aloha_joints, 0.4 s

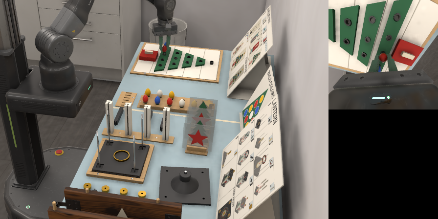R joints -51 47 80 0 52 116, 451 376 58, 0 0 -100, -91 -42 0, 23. Torso joints 433. Base. Camera 760 -1529 1041, -13 81 -57, 98 17 2
[-0.887, 0.826, 1.403, -0.001, 0.911, 2.025, 0.21, 0.433, 0.000, 0.000, 0.000]

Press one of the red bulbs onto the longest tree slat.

[-0.886, 0.856, 1.409, -0.001, 0.874, 2.025, 0.00, 0.433, 0.000, 0.000, 0.000]
